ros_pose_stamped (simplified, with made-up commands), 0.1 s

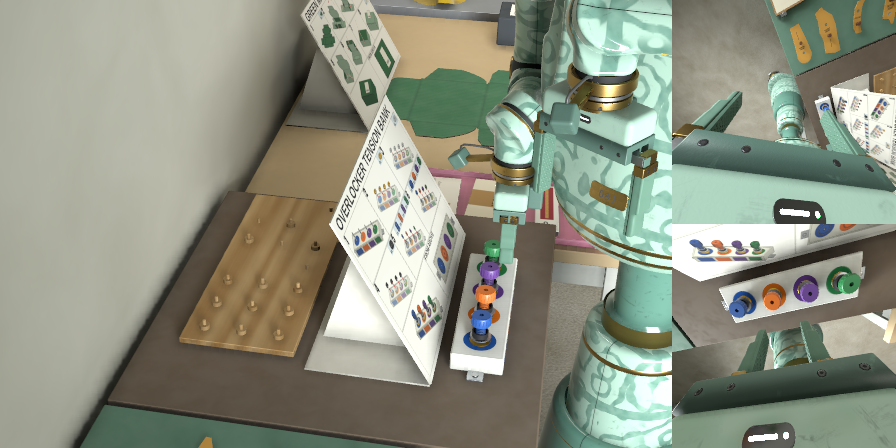R 134 -169 153, 0 0 -100, -80 -60 0, 45. L 389 134 467, 0 0 -100, 0 -100 0, 110. Base. Camera 1264 729 1080, -56 -64 -53, -75 66 -1
right_pose: {position: {x: 0.1343, y: -0.1689, z: 0.1528}, orientation: {x: -0.895, y: 0.445, z: 0.001, w: 0.002}}
right_gripper: {position: 0.0455}
left_pose: {position: {x: 0.3887, y: 0.1337, z: 0.4671}, orientation: {x: -1.000, y: -0.001, z: 0.000, w: 0.001}}
left_gripper: {position: 0.1100}
base: {forward: 0.0000, left: 0.0000, turn_left: 0.000}

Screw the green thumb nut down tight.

right_pose: {position: {x: 0.1675, y: -0.1299, z: 0.1665}, orientation: {x: -0.899, y: 0.437, z: 0.001, w: 0.001}}
left_pose: {position: {x: 0.3887, y: 0.1338, z: 0.4671}, orientation: {x: -1.000, y: 0.000, z: 0.000, w: 0.000}}
base: {forward: 0.0001, left: -0.0001, turn_left: 0.000}
